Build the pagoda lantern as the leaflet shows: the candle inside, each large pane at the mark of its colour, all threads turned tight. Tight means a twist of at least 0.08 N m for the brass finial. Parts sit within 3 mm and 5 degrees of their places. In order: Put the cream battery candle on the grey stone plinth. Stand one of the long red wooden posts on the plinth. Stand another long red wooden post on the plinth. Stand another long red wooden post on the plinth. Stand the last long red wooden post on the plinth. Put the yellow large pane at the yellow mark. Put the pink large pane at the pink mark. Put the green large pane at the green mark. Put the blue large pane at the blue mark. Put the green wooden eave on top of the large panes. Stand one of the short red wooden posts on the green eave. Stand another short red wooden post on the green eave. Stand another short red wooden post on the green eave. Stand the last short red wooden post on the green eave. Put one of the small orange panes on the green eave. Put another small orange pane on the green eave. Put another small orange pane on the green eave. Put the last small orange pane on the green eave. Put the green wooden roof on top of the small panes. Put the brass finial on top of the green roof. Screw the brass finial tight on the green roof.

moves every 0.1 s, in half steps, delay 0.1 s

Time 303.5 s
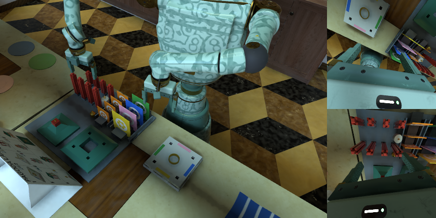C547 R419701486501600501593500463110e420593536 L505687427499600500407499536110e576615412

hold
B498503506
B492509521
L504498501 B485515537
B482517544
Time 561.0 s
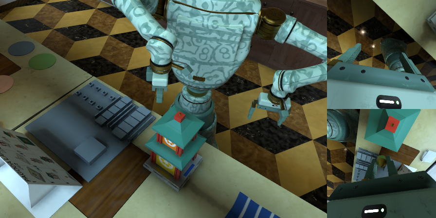C547 R506660411499600499505499400027e467585469 L614698419499600500403499524110e682639447

R500500500500390500500
R499500502500388500500
R499500502499386502500
R499500502499388502500
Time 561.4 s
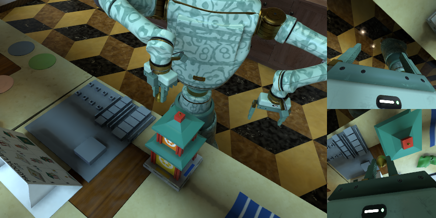C547 R506660410500600499576500435027e460595466 L614698419499600501403499524110e682639447

R501500503501388503500
R500498500501388503500
R500498500499388502500
R499500502500388500500
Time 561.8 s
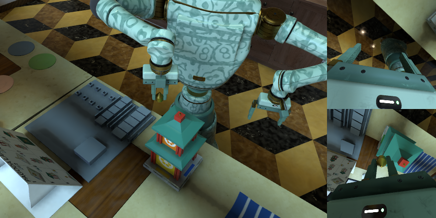C547 R506660410500600500597501523027e456605464 L614698419499600501403499524110e682639447

R499500502499386502500
R502500501499388502500
R502500501499388502500
R499498502499388502500
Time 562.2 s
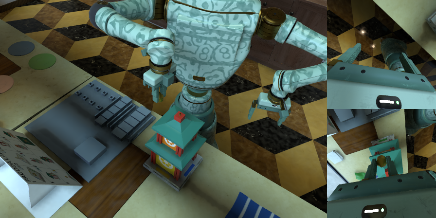C547 R506660410500600499558501582027e455612462 L614698419499600501403499524110e682639447

R499498502499386502500
R499500502501388503500
R502500501501388503500
R502500501500388500500
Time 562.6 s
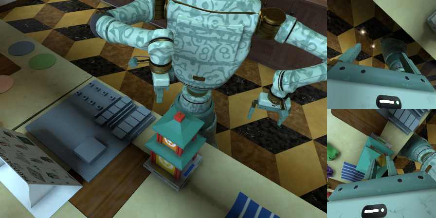C547 R506660410499600500478500598027e455619461 L614698419499600501403499524110e682639447

R501500503500386500500
R499500502499390502500
R500498500499404502500e506518495
R503498499500418500500e505502496
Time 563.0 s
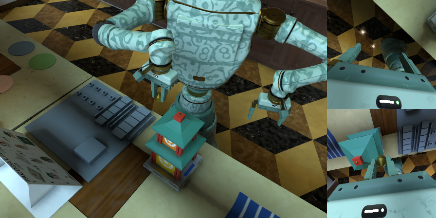C547 R506660410500600499414500551027e456627459 L614698419499600501403499524110e682639447

R512498494500442500500
R521500488500460500500e519498486
R527500482500468500500e527498482
R530500482500468500500e530498482
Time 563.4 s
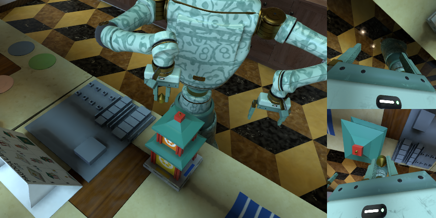C547 R509660408500600500401500513027e458627457 L614698419499600501403499524110e682639447

R530500482500466500500e529496483
R530500482497466501500
R530500482497468501500
R530500482500466500500
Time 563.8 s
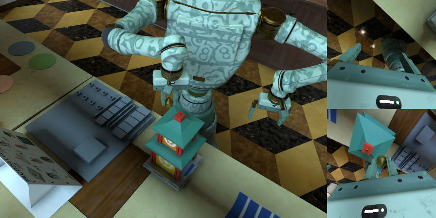C547 R515660404499600500401499488027e465627453 L614698419499600500403499524110e682639447

R530500482500466500500
R529498483500468500500e535496485
R525500485500472500500e526494491
R519498486498476499500
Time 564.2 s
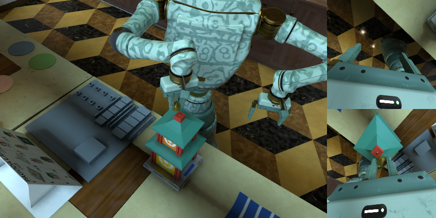C547 R522660400499600501406499465027e472628450 L614698419499600501403499524110e682639447

R514500490498484499500
R509498494500490500500
hold
R502498501
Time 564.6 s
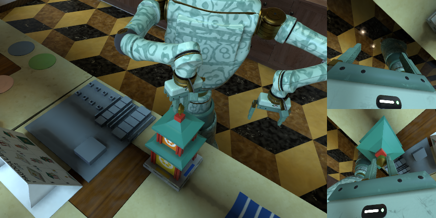C547 R524660398499600501411500455027e476628448 L614698419499600501403499524110e682639447

hold
hold
R500500500
R500504500500498500500
R502508501
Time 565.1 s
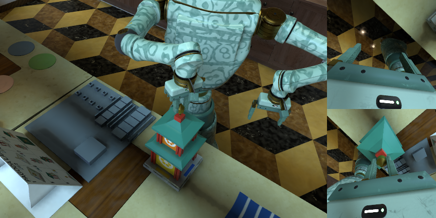C547 R524661398499600501411500455027e477628448 L614698419499600501403499524110e682639447

R501508503
R501508503
R500506500
R500508500
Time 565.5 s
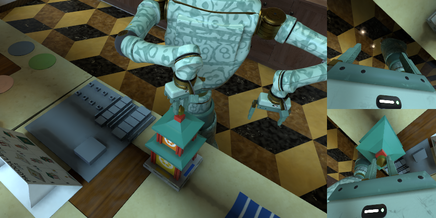C547 R525663398499600501411500454027e477630448 L614698419499600501403499524110e682639447

R500508500
R499508502
R499508502
R499506502
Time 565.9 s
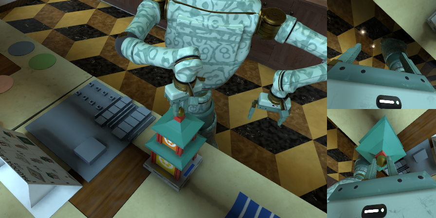C547 R525664398500600500411500454027e477631448 L614698419499600501403499524110e682639447

hold
hold
R499506502500516500500
R499506502500536500500
R499506502500564500500
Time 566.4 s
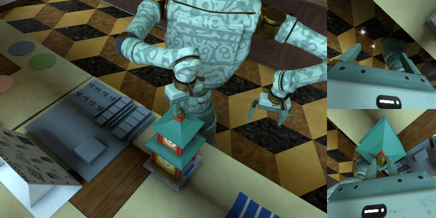C547 R525664398500600500409500458027e476631448 L614698419499600501403499524110e682639447

R499506502500590500500
R499506502500602500500
R501506503500606500500
R501506503501606498500
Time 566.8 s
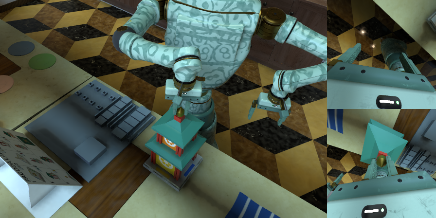C547 R525665398500600500401500515027e475626449 L614698419499600501403499524110e682639447

R501506503503606499500
R502506501503606499500
R502504501501606498500
R502504501501606498500
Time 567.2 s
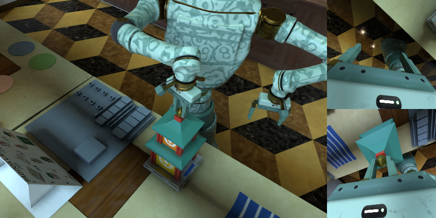C547 R524665398500600500439500579027e474618450 L614698419499600500403499524110e682639447

R502504501501606498500
R503504502500606500500
R502504501502606501500
R502504501503606499500
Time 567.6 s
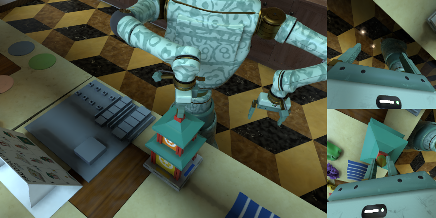C547 R524665398500600499512501599027e474612451 L614698419499600500403499524110e682639447

R503504499501606498500
R502504501501604498500
R502504501501606498500
R503504499501606498500
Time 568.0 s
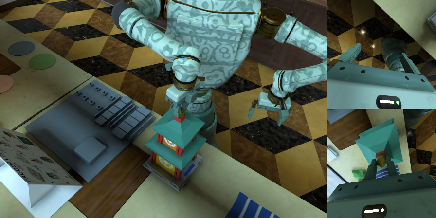C547 R524665398499600500577501563027e476605453 L614698419499600500403499524110e682639447

R503504499501606498500
R503504499501606498500e509484504
R502504501501606498500e504494501
R502504501501606498500e500500500
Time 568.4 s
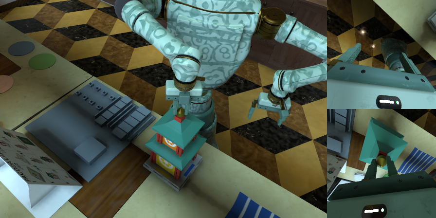C547 R524665398499600500598501482027e479599454 L614698419499600500403499524110e682639447

R502504501501604498500e500500500
R503502499501592498500e501502498
R503502499501574498500
R500502500500544500500
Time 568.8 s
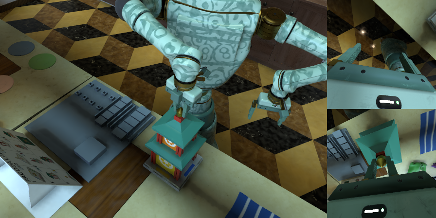C547 R524665398499600500564500423027e480598454 L614698419499600500403499524110e682639447

R500502500500518500500
hold
hold
R500498500
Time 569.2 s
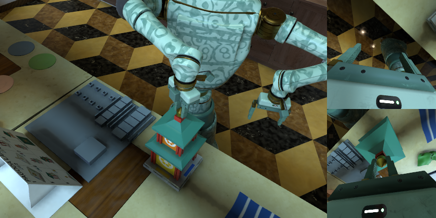C547 R524665398499600500553500415027e480598455 L614698419499600500403499524110e682639447

hold
hold
hold
R500500500500500500510
hold
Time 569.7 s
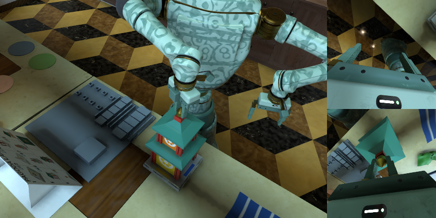C547 R524665398499600500553500415027e480598455 L614698419499600501403499524110e682639447

hold
hold
R501500503500498500500
R501500503500464500500
